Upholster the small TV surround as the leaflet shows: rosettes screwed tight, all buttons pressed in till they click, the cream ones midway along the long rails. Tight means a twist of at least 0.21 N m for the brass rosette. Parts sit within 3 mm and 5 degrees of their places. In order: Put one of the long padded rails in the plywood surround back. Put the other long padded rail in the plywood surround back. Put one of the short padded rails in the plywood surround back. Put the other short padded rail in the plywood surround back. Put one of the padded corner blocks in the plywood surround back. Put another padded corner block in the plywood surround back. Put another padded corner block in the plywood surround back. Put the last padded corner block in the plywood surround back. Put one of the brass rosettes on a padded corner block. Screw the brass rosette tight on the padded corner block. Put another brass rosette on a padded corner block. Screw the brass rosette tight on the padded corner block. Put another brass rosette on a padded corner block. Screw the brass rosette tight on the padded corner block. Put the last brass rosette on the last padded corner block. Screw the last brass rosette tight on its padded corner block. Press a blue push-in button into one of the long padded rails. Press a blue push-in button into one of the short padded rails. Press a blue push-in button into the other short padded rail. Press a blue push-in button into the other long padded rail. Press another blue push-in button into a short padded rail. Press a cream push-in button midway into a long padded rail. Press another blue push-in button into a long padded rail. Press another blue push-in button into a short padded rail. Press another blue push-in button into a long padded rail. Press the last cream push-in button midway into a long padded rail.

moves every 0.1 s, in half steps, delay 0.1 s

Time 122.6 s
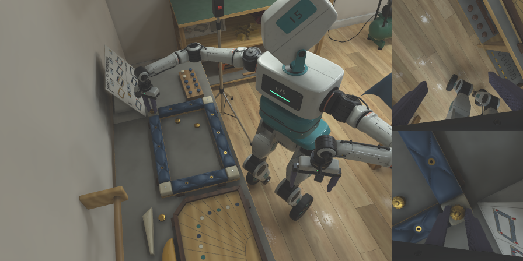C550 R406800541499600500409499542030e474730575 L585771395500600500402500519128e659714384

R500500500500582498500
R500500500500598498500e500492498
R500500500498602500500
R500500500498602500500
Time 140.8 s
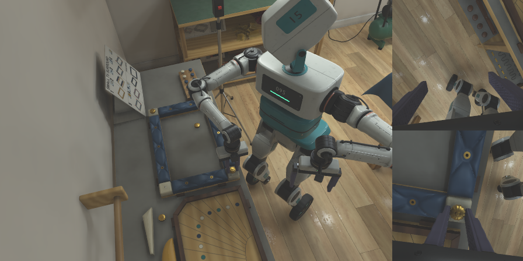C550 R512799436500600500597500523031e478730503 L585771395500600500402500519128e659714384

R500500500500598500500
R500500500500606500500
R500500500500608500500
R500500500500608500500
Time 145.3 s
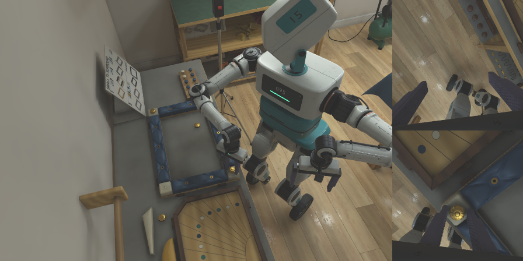C550 R512799436500600500413500549040e479739503 L585771395500600500402500519128e659714384

R500498500500392500500
R500500500500392500500
R500500500500392500500
R500500500500392498500
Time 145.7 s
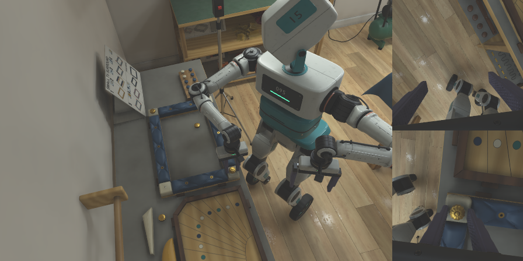C550 R512799436500600500408500460040e479736503 L585771395500600500402500519128e659714384

R502500500500392498500
R500500500500392500500
R500500500500392500500
R500500500500392500500
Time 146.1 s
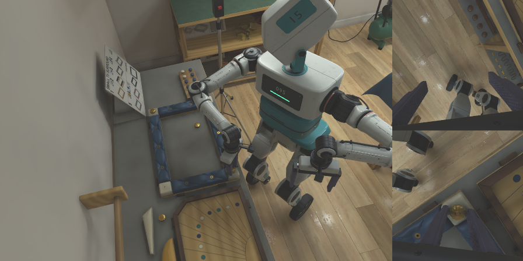C550 R512799436500600501468501405040e478734503 L585771395500600500402500519128e659714384

R500500500500392500500
R500500500500392500500
R500500500500392500500
R500500500500392500500
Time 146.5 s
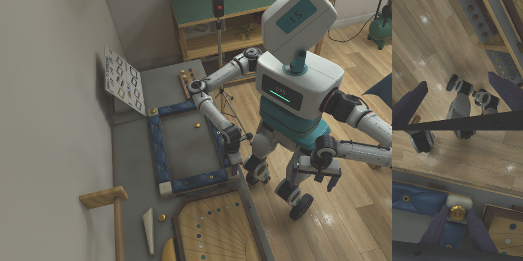C550 R512799436500600501548501412040e478732503 L585771395500600500402500519128e659714384

R500500500500392500500
R500500500500392500500
R500500500500392500500
R500500500500392500500
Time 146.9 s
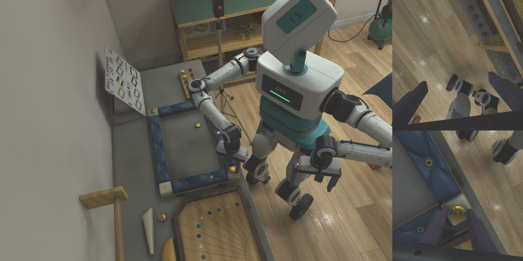C550 R512799436500600500597500475040e478731503 L585771395500600500402500519128e659714384

R500500500500398500500
R500500500500436500500
hold
hold
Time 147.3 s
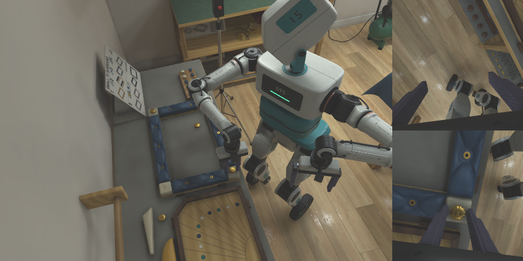C550 R512799436500600500597500524040e478730503 L585771395500600500402500519128e659714384

R500498500498500500460
hold
hold
hold
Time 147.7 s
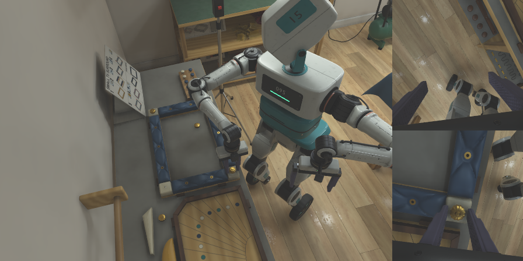C550 R512799436500600499597500524040e478730503 L585771395500600500402500519128e659714384

hold
hold
R500500500500508500500
R500502500502546500500
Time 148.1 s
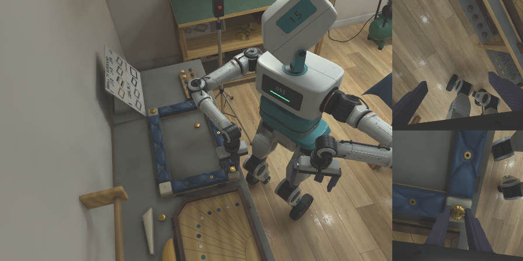C550 R512799436500600499598500522030e478730503 L585771395500600500402500519128e659714384

R500502500502588500500
R500502500500606500500
R500502500500608500500
R500502500500608500500
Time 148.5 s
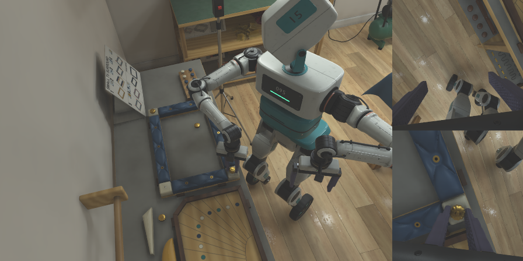C550 R512799436500600500587500451030e478731503 L585771395500600500402500519128e659714384

R500502500500608500500
R500502500500608500500
R500502500500608500500
R500502500500608498500
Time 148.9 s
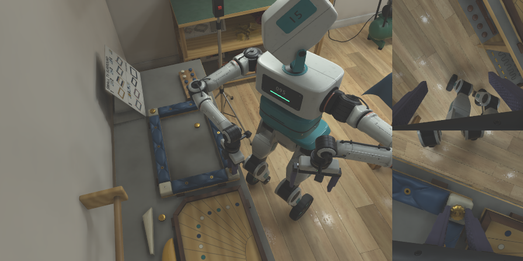C550 R512799436499600500523500403030e478733503 L585771395500600500402500519128e659714384

R500502500500608498500
R500502500500608500500
R500502500500608500500
R500502500500608500500
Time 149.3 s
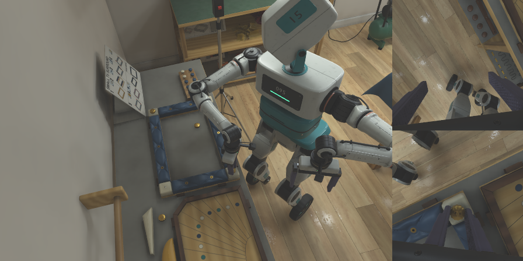C550 R512799436500600500444500417030e478734503 L585771395500600500402500519128e659714384

R500502500500608498500
R500502500500608498500
R500502500500608500500
R500502500500608500500e502518502
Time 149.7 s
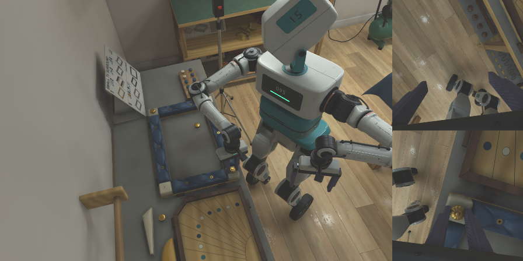C550 R512799436500600500401500485030e479736503 L585771395500600500402500519128e659714384

R500502500500608498500
R500502500500608498500
R500502500500608498500
R500502500500608498500
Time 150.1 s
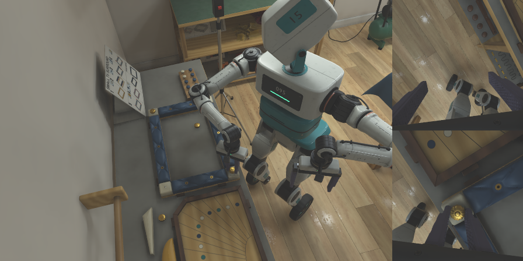C550 R512799436500600500422500562030e479739504 L585771395500600500402500519128e659714384

R500502500500608498500
R500502500500610500500
R500502500500610500500
R500502500500608500500
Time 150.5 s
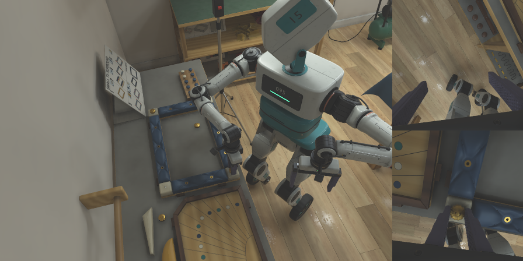C550 R512799436500600500493500600030e480742504 L585771395500600500402500519128e659714384

R500502500500608500500
R500502500500608500500
R500502500500600500510
R500502500500562500500
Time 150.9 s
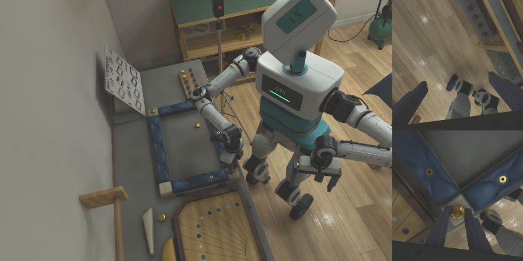C550 R512799436499600500567500574030e481745503 L585771395500600500402500519128e659714384

R498502500500522500500
R500500498
hold
hold
hold
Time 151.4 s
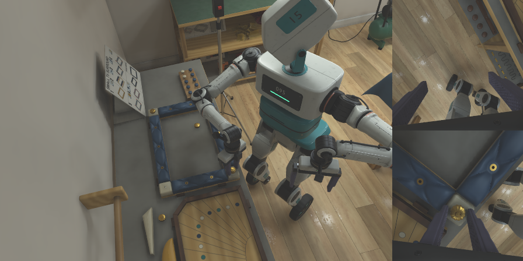C550 R512800436499600500574500567040e481746503 L585771395500600500402500519128e659714384

R500500500500454500500
R500500500500408500500
R500500500500392500500
R498500500500392500500
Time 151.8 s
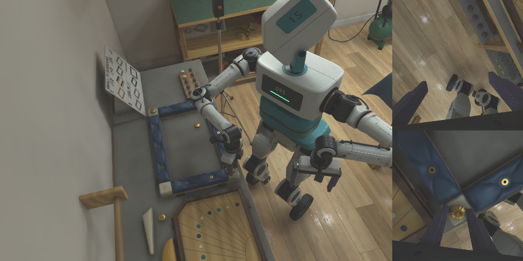C550 R512800436500600500527500596040e480743503 L585771395500600500402500519128e659714384

R498500500500392500500
R500500502500392500500
R502500500500392500500
R500500500500392500500
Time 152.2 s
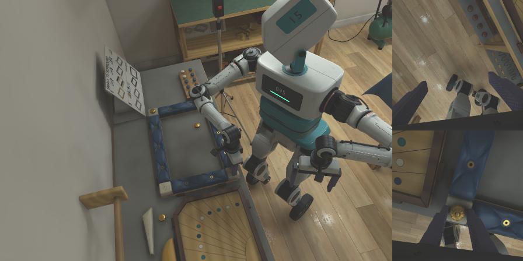C550 R512800436500600500448500585040e479740503 L585771395500600500402500519128e659714384

R500500500500392500500
R500500500500392500500
R500498500500392498500
R500498500500392498500
